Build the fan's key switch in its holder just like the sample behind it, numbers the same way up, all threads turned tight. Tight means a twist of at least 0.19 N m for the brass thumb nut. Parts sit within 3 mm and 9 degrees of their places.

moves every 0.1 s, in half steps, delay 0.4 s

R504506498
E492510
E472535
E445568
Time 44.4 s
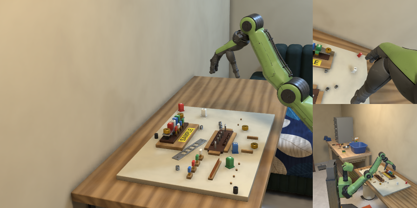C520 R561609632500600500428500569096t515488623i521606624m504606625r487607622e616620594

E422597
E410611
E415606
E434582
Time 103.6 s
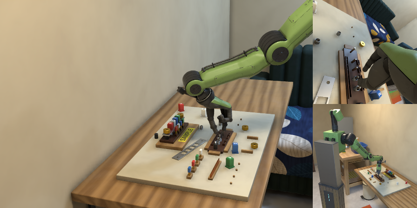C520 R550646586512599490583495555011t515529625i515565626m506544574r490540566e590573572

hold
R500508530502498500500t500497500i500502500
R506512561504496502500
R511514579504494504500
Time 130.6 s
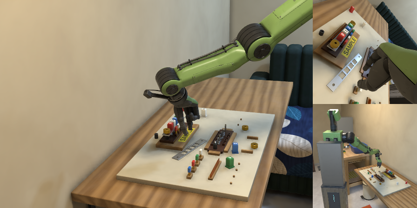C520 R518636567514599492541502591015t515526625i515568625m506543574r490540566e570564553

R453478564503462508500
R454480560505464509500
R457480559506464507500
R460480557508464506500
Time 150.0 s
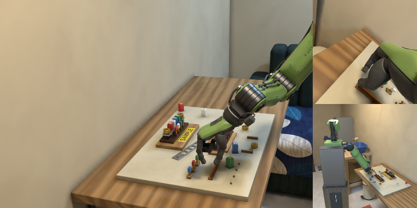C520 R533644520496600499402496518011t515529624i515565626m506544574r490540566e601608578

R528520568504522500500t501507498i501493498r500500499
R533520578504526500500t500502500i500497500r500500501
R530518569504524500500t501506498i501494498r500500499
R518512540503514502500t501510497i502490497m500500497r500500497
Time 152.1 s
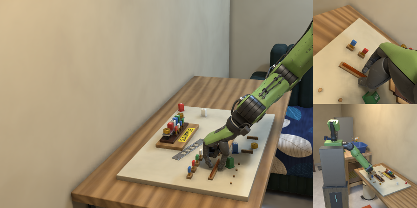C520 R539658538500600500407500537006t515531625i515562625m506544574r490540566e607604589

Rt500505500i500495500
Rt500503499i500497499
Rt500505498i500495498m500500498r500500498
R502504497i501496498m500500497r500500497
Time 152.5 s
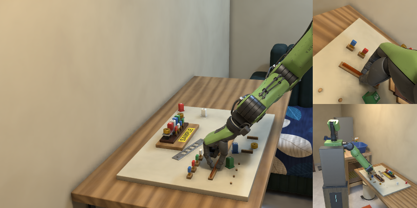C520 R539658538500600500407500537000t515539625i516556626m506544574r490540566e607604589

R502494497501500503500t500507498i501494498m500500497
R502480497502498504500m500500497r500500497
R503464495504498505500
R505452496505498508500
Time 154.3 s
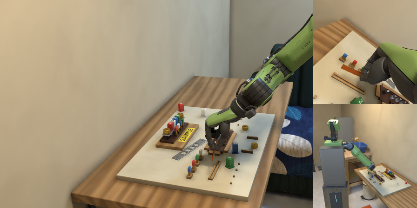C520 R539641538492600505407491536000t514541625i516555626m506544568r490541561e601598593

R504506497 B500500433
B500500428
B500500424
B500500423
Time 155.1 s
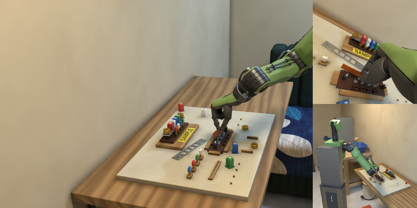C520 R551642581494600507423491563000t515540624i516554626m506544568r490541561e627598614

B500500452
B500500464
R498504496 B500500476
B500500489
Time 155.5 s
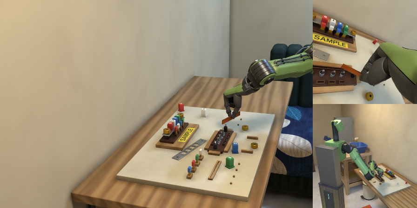C520 R566642607496600508438491578000t515540624i516554626m506544568r490541561e647598623

R498504494
R497504494
hold
hold
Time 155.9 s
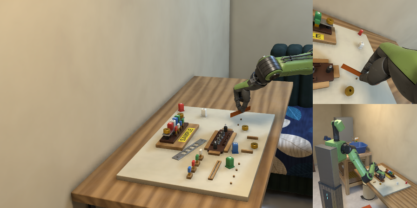C520 R576642619497600508448491585000t515540624i516554626m506544568r490541561e659598625

R471506472498486496500
R443508447493474495500
R428508434493468493500
R426508430495464490500
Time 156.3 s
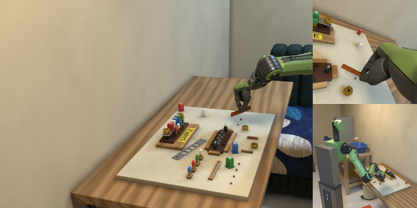C520 R576642619497600508448491585000t515540624i516554626m506544568r490541561e659598625

R430508432497462492500
R432510434497462492500
R436514437497464492500
R441520443499466492500
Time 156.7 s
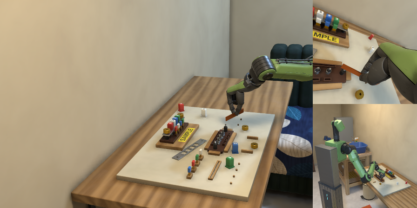C520 R567642611500600504435496576000t515540624i516554626m506544568r490541561e652606616

R460532461499478494500
R484538481498490496500
R497526492498498498500
hold
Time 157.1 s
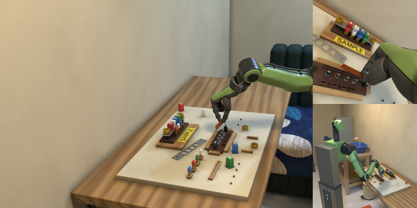C520 R552644597506600503417503556000t515540624i516554626m506544568r490541561e640614601

R500504498
hold
hold
R502508498502496502500
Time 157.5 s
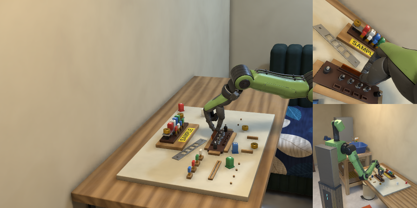C520 R547650592509600502412507546000t515540624i516554626m506544568r490541561e636616594

R504512498502492504500
R502514498
R500512498
R500512496
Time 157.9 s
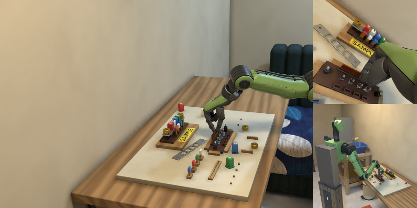C520 R547650592509600502412507547000t515540624i516554626m506544568r490541561e636616594

R500510496t500506499i501493498
R498506498
R496504498
R494504499
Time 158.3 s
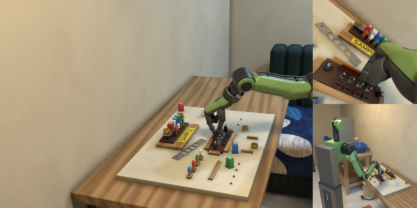C520 R548652592507600503410505543000t515540624i516554626m506544568r490541561e638616595

hold
R498506498500500500500
R502506496
R502506496
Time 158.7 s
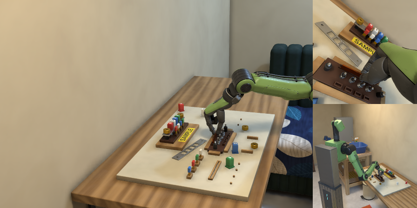C520 R547653592507600503410505543000t515540625i516554626m506544568r490541561e638616595

hold
hold
hold
hold
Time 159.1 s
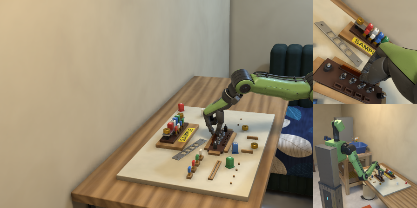C520 R547653592508600503410505543000t515540625i516554626m506544568r490541561e638616594

hold
hold
hold
R496498498501500492500
R492490497503500484500
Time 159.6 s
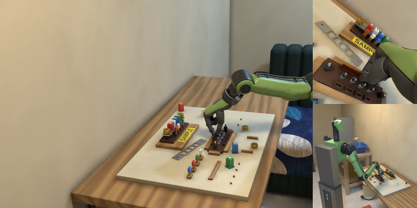C520 R547654592507600503410505543000t515540625i516554626m506544568r490541561e638616594

R494484497503500490500
R500484500
R504490502
hold
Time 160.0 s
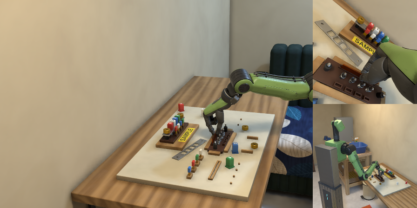C520 R547653592511599504410509544000t515540625i516554626m506544568r490541561e637616594

R500504498500500500500
R498504498
hold
hold
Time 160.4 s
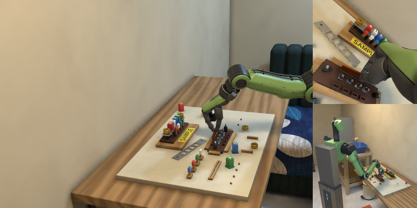C520 R547650593514599505411510544000t515540625i516554626m506544568r490541561e633616593

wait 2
R498502498
hold
R500502498
Rt502506498i501494498
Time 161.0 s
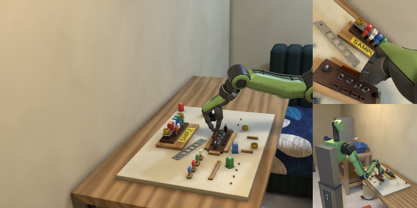C520 R547650593514599505411510544000t515540625i516554626m506544568r490541561e633616594

R504504496498502502500
R508510495497506508500
R508512495495506508500
R504512496
R500510496
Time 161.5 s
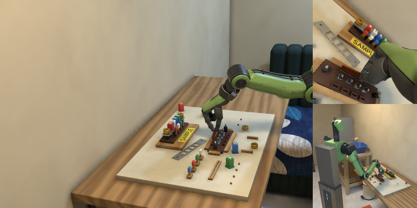C520 R547650593514599505411510544000t515540625i516554626m506544568r490541561e633616594

R498510496
R498508498
R496506500
R496504500
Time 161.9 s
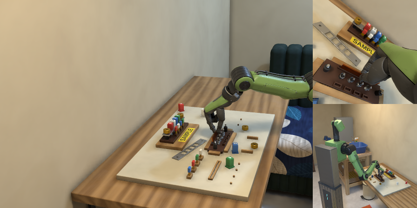C520 R548651592510599502412508546000t515540625i516554626m506544568r490541561e637616594

R494504499
hold
R500506496
R502506496
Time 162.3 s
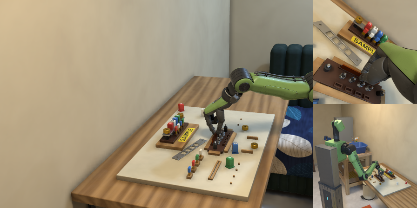C520 R547653592510599502412508546000t515540625i516554626m506544568r490541561e636616594

hold
hold
R500504496500498502500
R501506494500496504500
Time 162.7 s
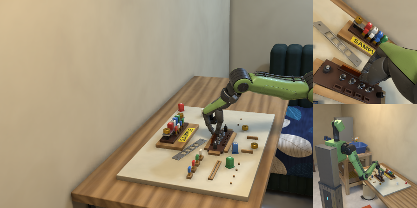C520 R547653592510599502412508546000t515540625i516554626m506544568r490541561e636616594

hold
R499504494500498500500
R498506496
R500508496
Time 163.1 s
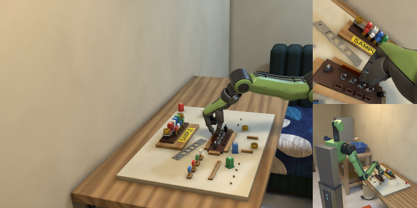C520 R547653592509600502411508546000t515540625i516554626m506544568r490541561e636616594

R502508498
hold
R502506498
hold
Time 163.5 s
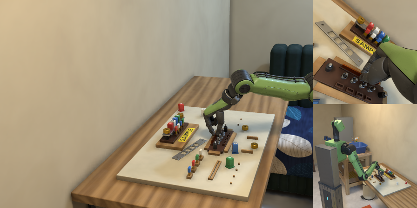C520 R547654592509600502411507544000t515540625i516554626m506544568r490541561e637616594

R500504498
hold
Rt501504499i501495499
Rt500501500i500498500
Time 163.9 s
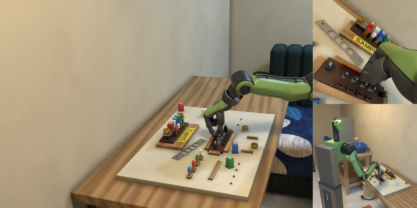C520 R547655592508600502411507544000t515540625i516554626m506544568r490541561e638617594

Rt500499500i500501500
Rt500498500i500502500
Rt500497500i499504500
Rt500496500i499505500
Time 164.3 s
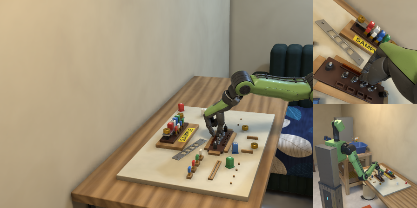C520 R547655592508600502411507544000t515540625i516555626m506544568r490541561e638617594

Rt500496499i499504499m500500502r500499502
Ri500502499m500499503r500499504
Rm500499504r500499504
Rt500499500m500499503r500500503
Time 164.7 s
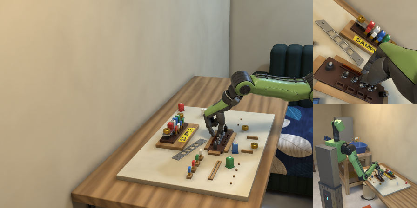C520 R547655592509600502411507544000t515538625i516556626m506544568r490541561e638617594

R500500498m500500502
R500496498m500501502r500500501
R500490496
R500480496502500502500
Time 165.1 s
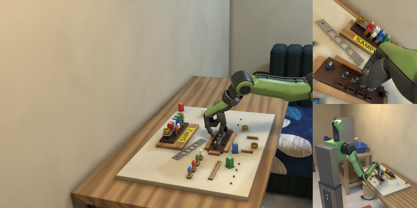C520 R547655592509600502411507544002t515534624i516559625m506543571r490540564e638617594

R500472498
R500462498502500504500
R500458498504500504500
R500472498
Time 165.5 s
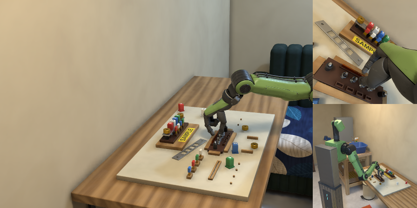C520 R547653592508600502411507544003t515534624i516560625m506544574r490540566e637616594

R500492496
R500502496500500500500
hold
hold
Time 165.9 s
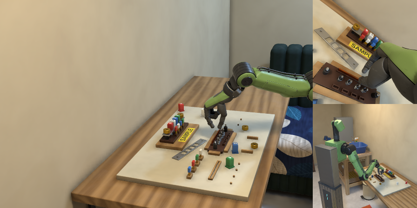C520 R547645592506600504410504544003t515534624i516560625m506544574r490540566e637616596

B500500509
B500500524
B500500543
R498502494 B500500556
R498502494 B500500565
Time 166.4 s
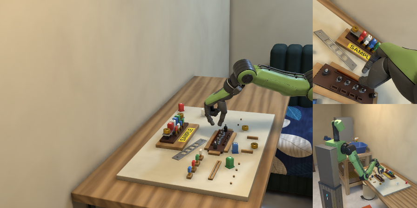C520 R547644592506600505410503544003t515534624i516560625m506544574r490540566e636615596

B500500567
B500500565
B500500557
B500500545
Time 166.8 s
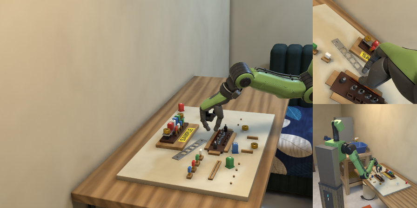C520 R541644577505600505406503534003t515534624i516560625m506544574r490540566e629616591

B500500529
B500500512
R502504501
hold
